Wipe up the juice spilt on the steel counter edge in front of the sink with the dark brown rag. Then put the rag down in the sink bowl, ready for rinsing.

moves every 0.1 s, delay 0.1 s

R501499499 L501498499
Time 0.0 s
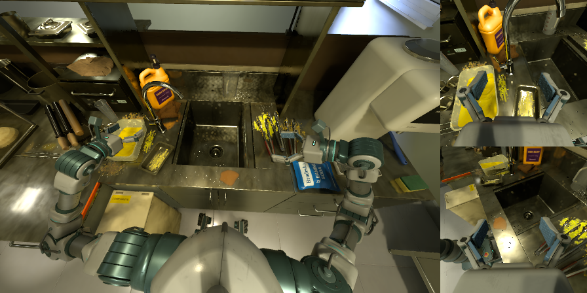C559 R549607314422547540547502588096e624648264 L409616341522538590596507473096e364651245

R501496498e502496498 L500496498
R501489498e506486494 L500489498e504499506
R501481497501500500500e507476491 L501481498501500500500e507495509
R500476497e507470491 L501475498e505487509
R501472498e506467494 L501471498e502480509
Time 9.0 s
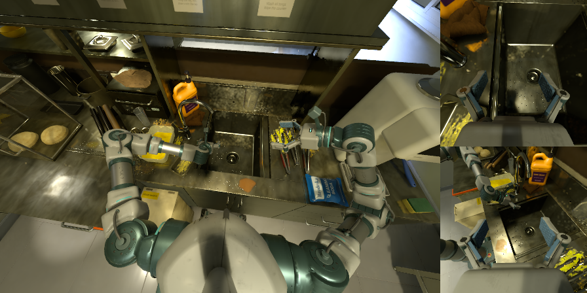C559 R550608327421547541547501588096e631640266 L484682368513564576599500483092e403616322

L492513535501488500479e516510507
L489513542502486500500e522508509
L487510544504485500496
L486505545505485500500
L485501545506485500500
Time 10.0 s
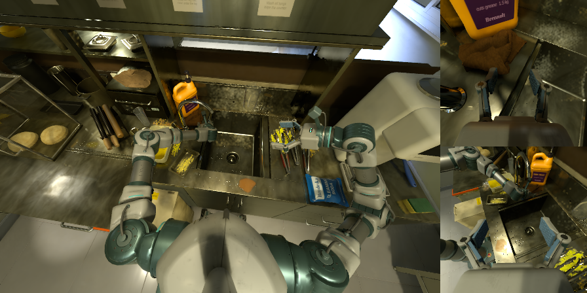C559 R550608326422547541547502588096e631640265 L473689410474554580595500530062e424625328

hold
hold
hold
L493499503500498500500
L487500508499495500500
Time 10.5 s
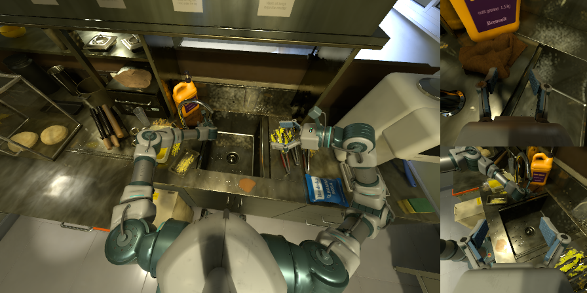C559 R550608326421547541547502588096e631640266 L472689412472553580595500533062e426626328

L479502514499492500500
L473505518498490499500
L473508518498491498500
L478511515498493498500
L485513510497495499500
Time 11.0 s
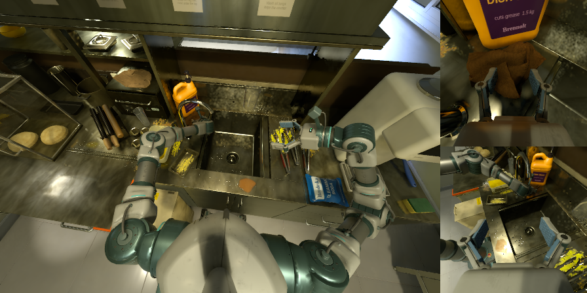C559 R550608326421547541547502588096e631640266 L460692421461556574588500547062e429629328

L490512506497497499500
L494508503
L495505501499499499500
hold
L498505500500500499490
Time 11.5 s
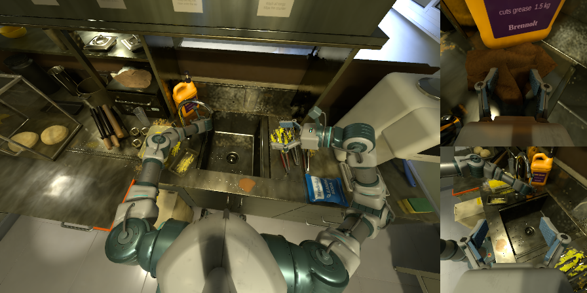C559 R550608326421547541547501588096e631640266 L456696425458559569586501551062e433633329

L499505500500501499490
L499505499500500499490
L499506499500500499490
L499506499499501498490
L499506499499501498490
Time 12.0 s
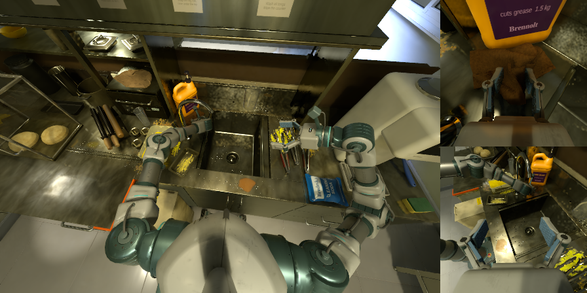C559 R550608327421547541547501588096e631640267 L456696425458558570586501551042e433633329

L499507499499500498490
L500507499499500498490
L500507500499500499490
L500508500500501498490
L500508499500501498490
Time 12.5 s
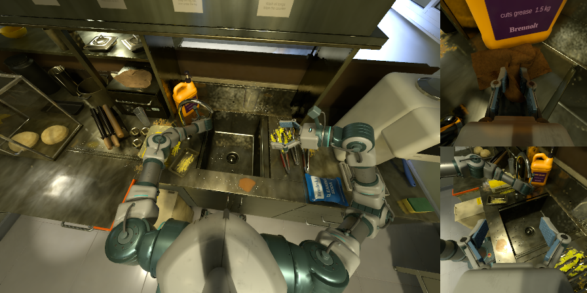C559 R550608327421547541547501588096e631640267 L456696425458558570586501551021e433633330

L500508499499501498492
L500508499499500498493
hold
hold
hold
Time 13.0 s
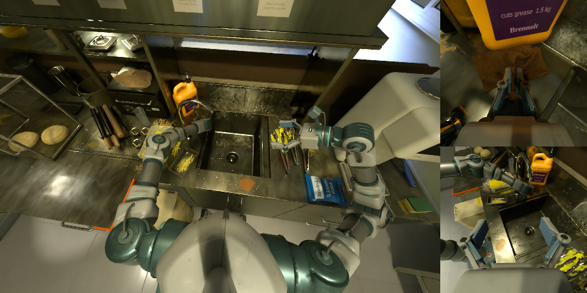C559 R550608327421547541547501588096e631640267 L456696425458558570586500551006e433633329

hold
hold
hold
hold
hold
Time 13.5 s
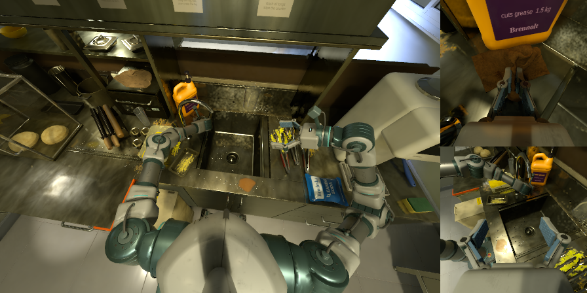C559 R550608327421547541547501588096e631640267 L456696425458558570586500551006e433633329

hold
hold
hold
hold
hold
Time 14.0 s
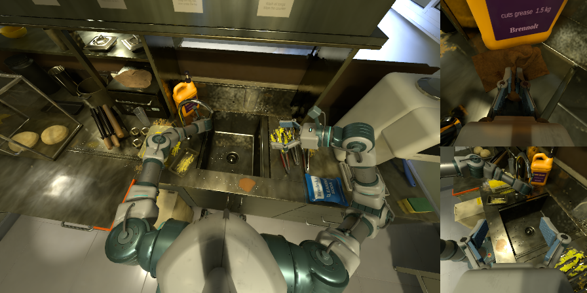C559 R550608327421547541547501588096e631640267 L456696425458558570586500551006e433633329

hold
hold
hold
hold
hold
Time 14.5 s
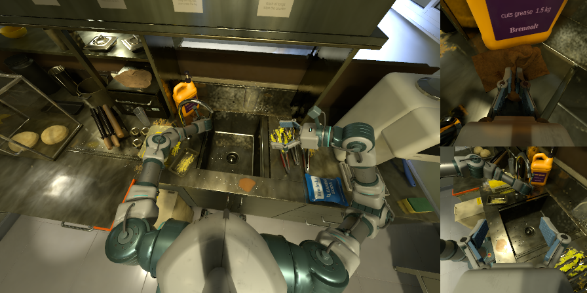C559 R550608327421547541547501588096e631640267 L456696425458558570586500551006e433633329

hold
hold
hold
hold
hold
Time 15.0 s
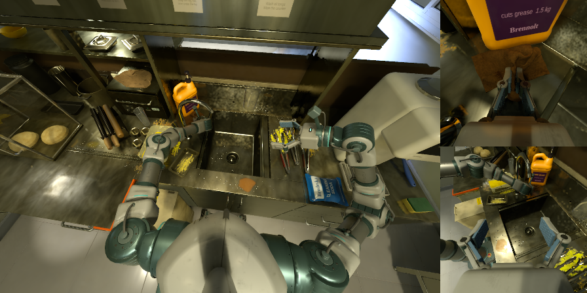C559 R550608327421547541547501588096e631640267 L456696425458558570586500551006e433633329

hold
hold
hold
hold
hold
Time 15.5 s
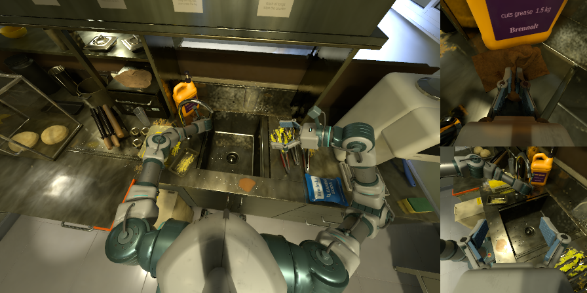C559 R550608327421547541547501588096e631640267 L456696425458558570586500551006e433633329

hold
hold
hold
hold
hold
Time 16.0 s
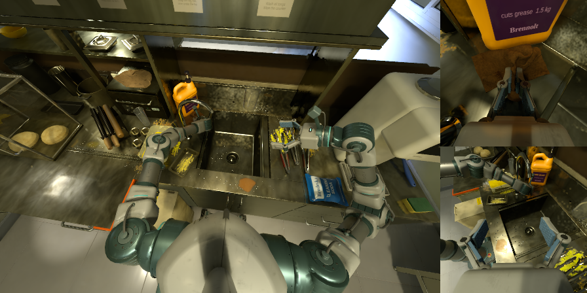C559 R550608327421547541547501588096e631640267 L456696425458558570586500551006e433633329

hold
hold
hold
hold
hold
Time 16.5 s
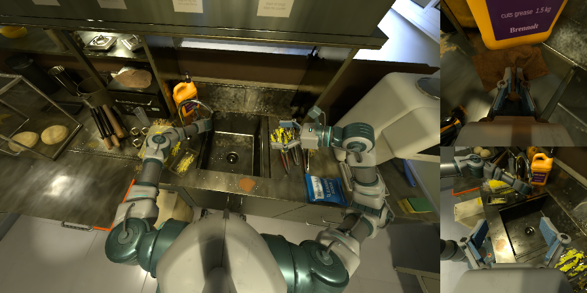C559 R550608327421547541547501588096e631640267 L456696425458558570586500551006e433633329

hold
L504501495499502499500
L508495489499503499500
L514488481500506500500
L519482472500510500500e478482499
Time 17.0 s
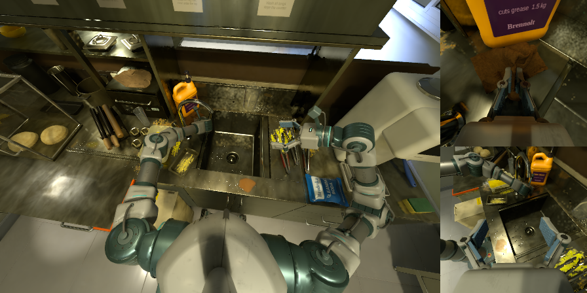C559 R550608327421547540547502588096e631640266 L458695421460558571587500548006e431631328

L522486464499514499500e474482497
L523493461497517498500
L524498461496518498500
L524499462496518499500
L525499461496518500500
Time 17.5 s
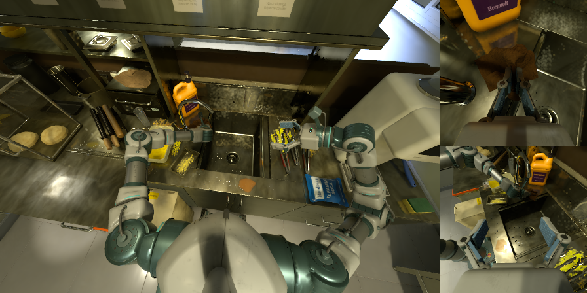C559 R550608326421547541547502588096e631640266 L471690402483561577598500521005e417624326

L524498461496518500500
L524497461496518500500e490492497
L524496462496518499500e493491498
L525494463496519500500
L525494464497519500500
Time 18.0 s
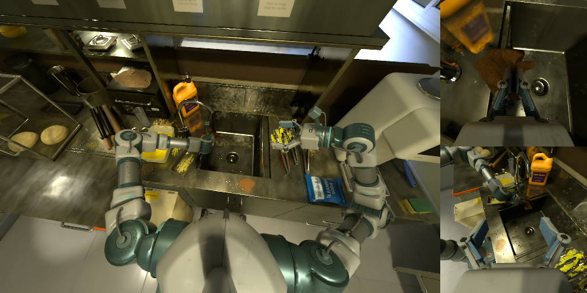C559 R550608326421547541547502588096e631640266 L485689382509567574599500488005e410620324

L525492465497518500500
L525491465498518501500e501490501
L526490466498518500500
L526490466498519500500
L525489467499519500500
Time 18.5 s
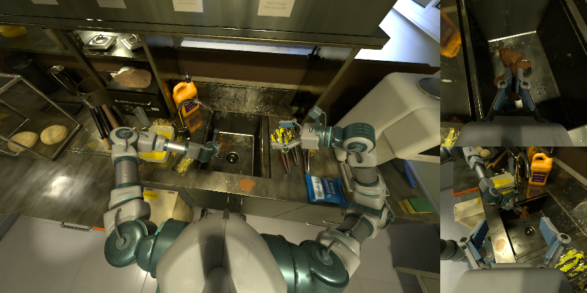C559 R550607326421547541547502588096e631640266 L499685363532570564589500455005e408616324

L526488467500518500500e507489503
L526488466500518500500
L526488467499518500500
L526488468499518500500
L526487467500519500500e514487504
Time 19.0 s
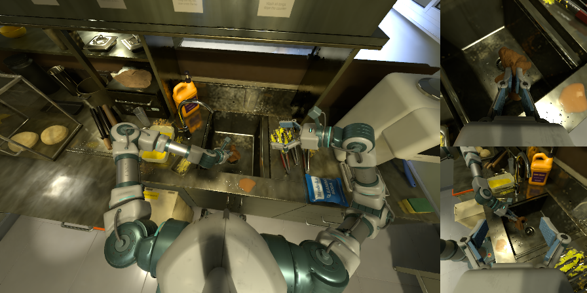C559 R550608327421547541547502588096e631640266 L512680347549570551572500430005e412612325

Re500500500 L525487467500519500500e515484504
L525487466499519500500e516483504
Re499502503 L525488466499518500500e519485504
L524488467500518500500e521485503
L519494467500518500500e518487502
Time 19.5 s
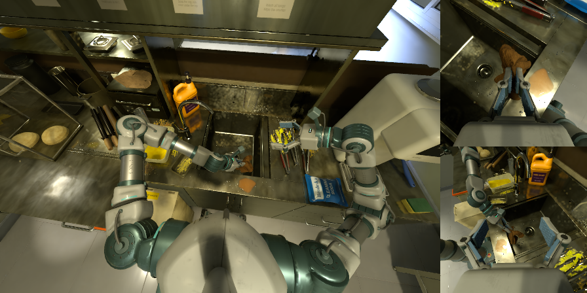C559 R550608327422547541547502588096e631639266 L528674328564571529540500408005e421603328

L516494467500518499500e517487501
L511499466500518499500
L508500468500517500500
L505501476499513500500
L503500485499508500500
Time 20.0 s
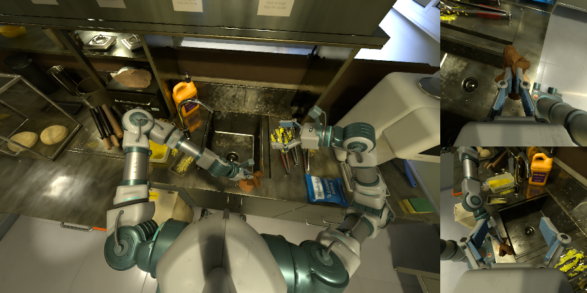C559 R550607326421547541547501588096e631639266 L536672310570571507509501400005e429598328

L501500492500504500500
hold
hold
hold
hold
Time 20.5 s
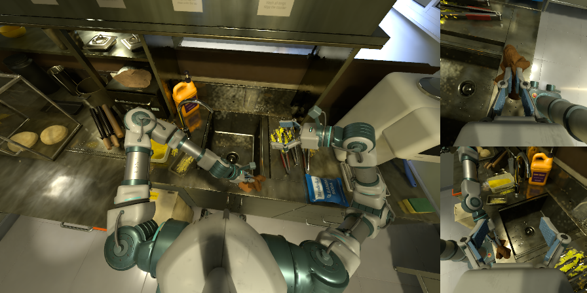C559 R550607326421547541547502588096e631639266 L536673308570571503504500400005e431597328

hold
hold
hold
hold
L499505499
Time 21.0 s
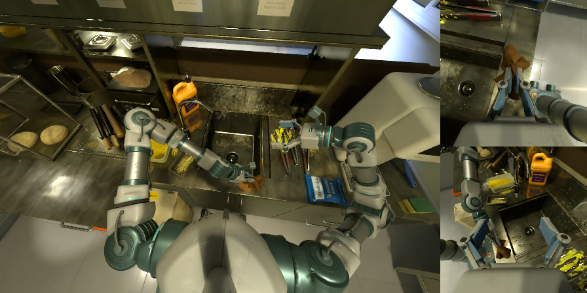C559 R550607326421547541547502588096e631639266 L536673308570571503504500400005e431597328

L499514499
L499528499
L499538499e494553504
L498538499e493556500
L498531499
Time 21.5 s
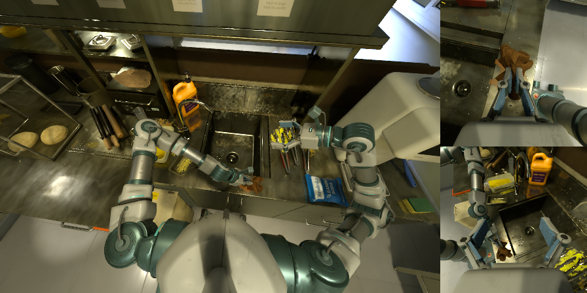C559 R550608327421547541547502588096e631640266 L536687308570571502504500400005e430612330

L499522499e497530497
L498515499e495525496
L495508498
L493506497
L494506496
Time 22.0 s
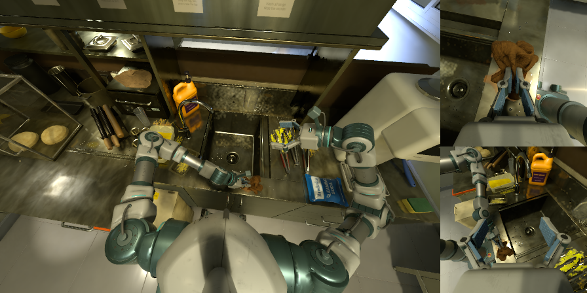C559 R550608327421547541547501588096e631640266 L536695308571570503503501400005e427628329

L497505496
L501505494
L506505493
L511505492
L515505494
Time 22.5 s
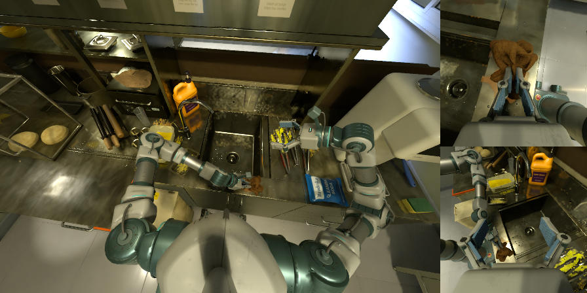C559 R550608327422547541547501588096e631640266 L537695307571570504504501400005e427630329

L516505496
L515505500e519500502
L513505505e516495503
L509505510
L503505513
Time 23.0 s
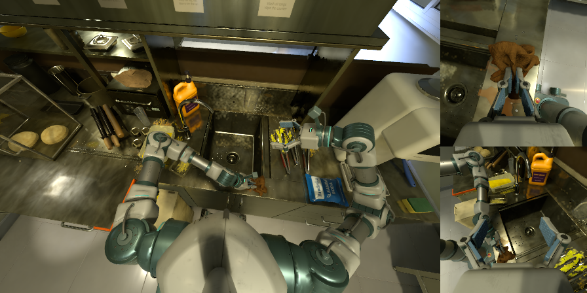C559 R550608327422547541547501588096e632640266 L544695307571570503503501400005e435629330

L495505513
L487505512
L479505510
L472505508e477492498
L468505506
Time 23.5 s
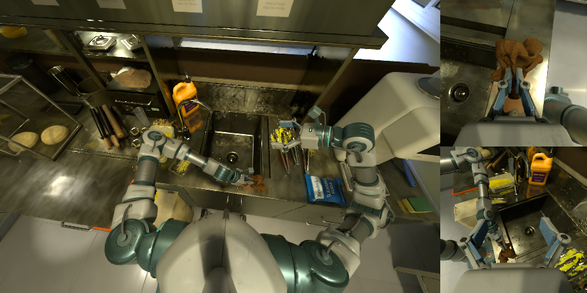C559 R550608327421547541547502588096e630640267 L540695312572570503503501400005e429627330

L469505502
L472505498e476505493
L478505492e481509493
L484505486
L493505478
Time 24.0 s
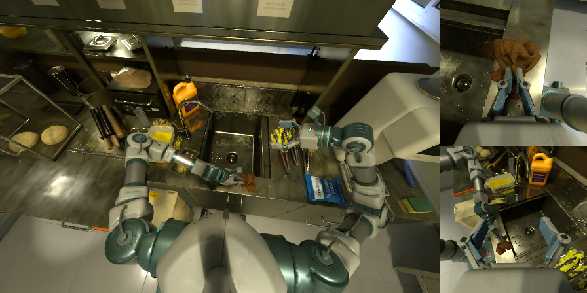C559 R549608327421547541547502588096e631640267 L526696312572570503504501400005e415627326

L501505473
L510505476
L519505482e525511506
L526505488e532508507
L530505492e534508506
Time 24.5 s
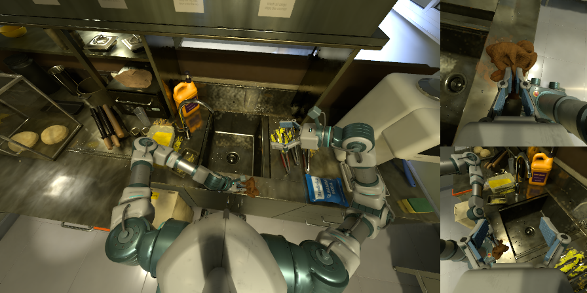C559 R550608327422547541547501588096e632640266 L531695302571570504504501400005e420634326

L531505494e534506505
L530505497
L526505503
L521505510
L514505520
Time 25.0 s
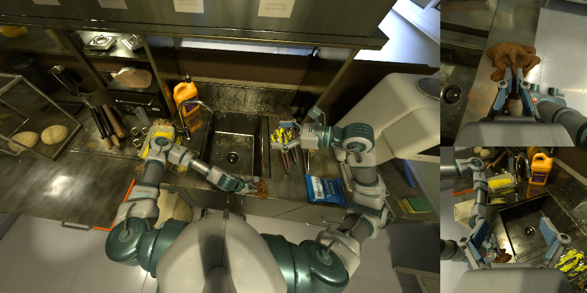C559 R550608327422547541547501588096e632640266 L545696302571570503504501400005e435636328

L507505527e506485504
L497505527
R499499500 L488505522
L479505515
L472505511
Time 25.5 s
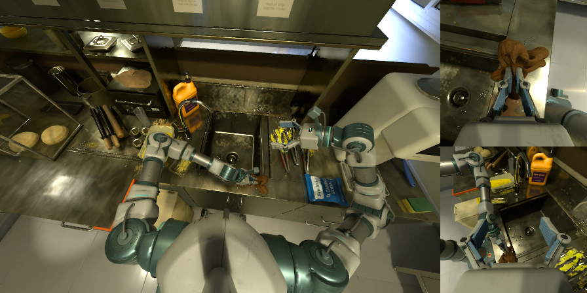C559 R550608327421547541547502588096e631640266 L545696313571570502503500400005e434630330

L468505507e475491498
L468505505
L478505502
hold
hold
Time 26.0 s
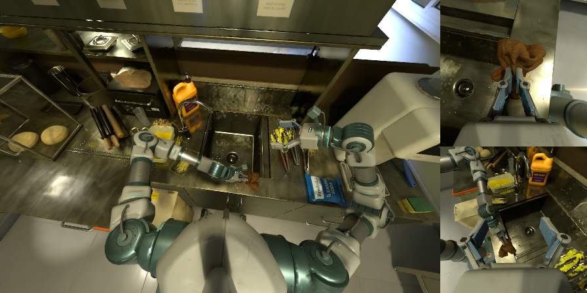C559 R549608327421547541547501588096e631640267 L533695316572569503503501400005e421627328

hold
L487504498
L478503495
L478502487
L484502479e490506496
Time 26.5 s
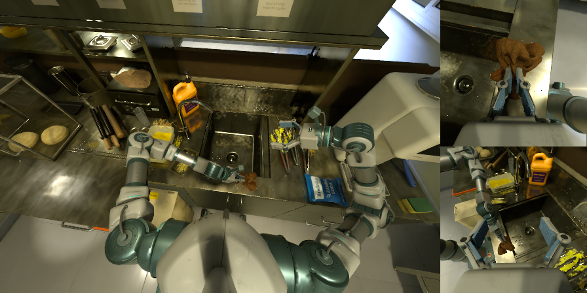C559 R549608327421547541547502588096e630640266 L528695315571570503504501400005e417627327

L493503479
L503503483
L512503487
L520503490
L526503492
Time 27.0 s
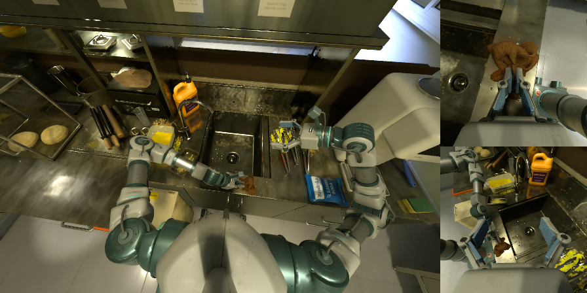C559 R550608327422547541547501588096e632640266 L529695307571570503504501400005e417631326

L530503493e533505507
L531503494e534504506
L529502496e531504504
L524502498e526503502
L520503501e520501502
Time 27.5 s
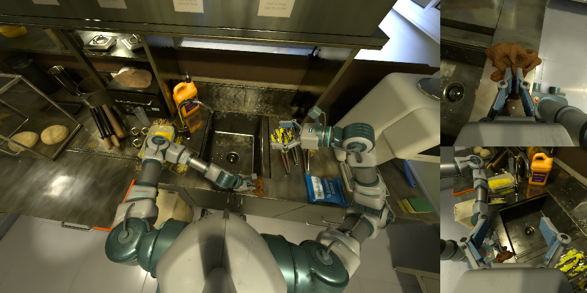C559 R550608327422547541547501588096e631640266 L544695305571571503504501400005e432634328

L512502506e512497502
L504502510
L495503511
L486503510
L478502508
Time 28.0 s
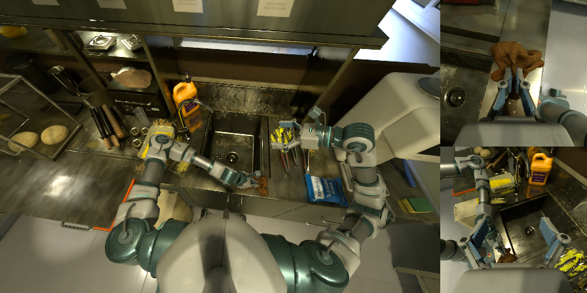C559 R550608327421547541547502588096e631640266 L547695308571570503503500400005e436633329

L471503507e476493498
L468503505e474491497
L468503503e475492496
L470503502e476492496
L473503500
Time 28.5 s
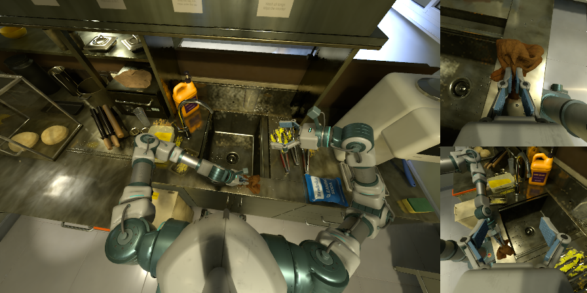C559 R549608327421547541547501588096e631640266 L532695312572570503504501400005e422630328

L479503496
L486503491
L494503481
L501503472
L510503474
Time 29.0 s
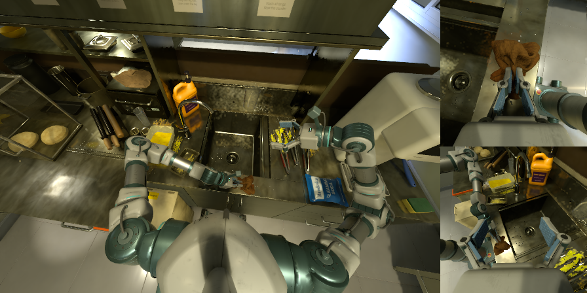C559 R550608327421547541547502588096e631640266 L525695307571570504504501400005e413631324

L518503482e525510505
L525503487e532507507
L529503491e534507506
L531502495e533506505
L529502498e531504504
